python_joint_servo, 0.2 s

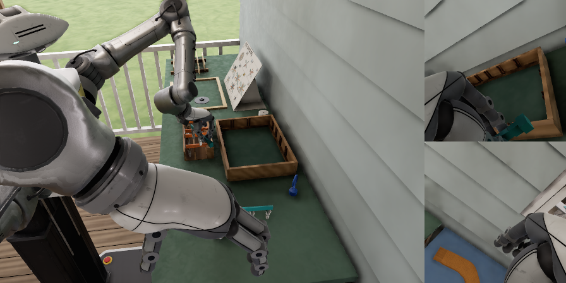R joints 5 97 44 113 99 -99 28, 443 -532 546, 0 0 -100, 100 0 0, 104, tips 9 -10 133, 25 112 135, 7 113 135, -11 113 131. L joints 105 52 -105 131 -120 86 -47, 489 167 209, 6 4 -100, -88 -46 -7, 1, tips 17 -41 135, 26 -57 136, 7 -58 135, -11 -46 60. Torso joints 772. Base. Camera 451 -730 852, 6 80 -59, 99 -10 -4
right.servo_j([0.093, 1.685, 0.761, 1.964, 1.724, -1.726, 0.496])
right.gripper.move(0.104)
right.move_thumb(0.009, -0.010, 0.133)
right.move_index(0.025, 0.112, 0.135)
right.move_middle(0.007, 0.113, 0.135)
right.move_ring(-0.011, 0.113, 0.131)
left.servo_j([1.841, 0.901, -1.836, 2.287, -2.088, 1.504, -0.825])
left.gripper.move(0.001)
left.move_thumb(0.017, -0.041, 0.135)
left.move_index(0.026, -0.057, 0.136)
left.move_middle(0.007, -0.058, 0.135)
left.move_ring(-0.011, -0.046, 0.060)
torso.move(0.772)
base.move(0.000, 0.000, 0.000)

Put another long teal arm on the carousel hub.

right.servo_j([0.094, 1.686, 0.762, 1.964, 1.726, -1.725, 0.498])
left.servo_j([1.848, 0.786, -1.782, 2.241, -2.097, 1.469, -0.885])
left.gripper.move(0.000)
left.move_thumb(0.019, -0.055, 0.129)
left.move_index(0.024, -0.049, 0.132)
left.move_middle(0.006, -0.053, 0.132)
left.move_ring(-0.011, -0.046, 0.061)
